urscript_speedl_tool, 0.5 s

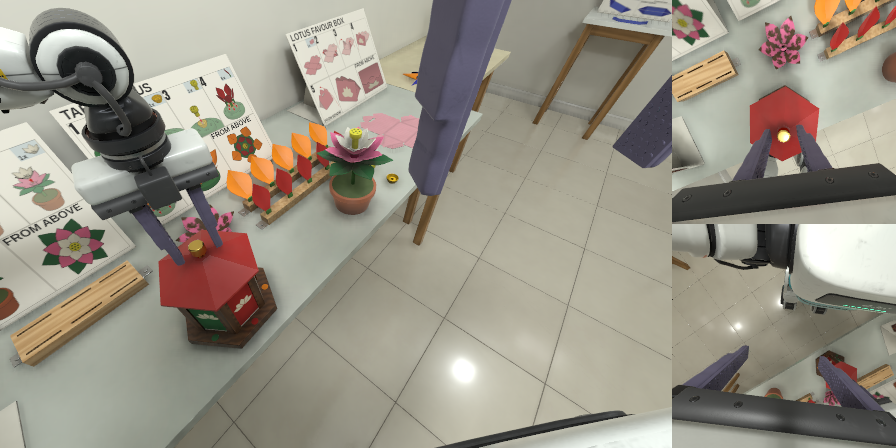R 119 95 139, 0 100 0, -98 0 -18, 128. L -211 346 262, 0 100 0, 82 0 58, 46. Base. Camera 543, 0 75 66, 100 0 0

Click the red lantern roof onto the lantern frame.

speedl(in_tool([0.000, 0.000, 0.000, 0.00, 0.00, 0.00]), a=5) # right
rq_move(0) # right
speedl(in_tool([0.019, -0.069, -0.154, 0.00, 0.00, 0.00]), a=5) # left
rq_move(162) # left
set_base([0.000, 0.000, 0.000])
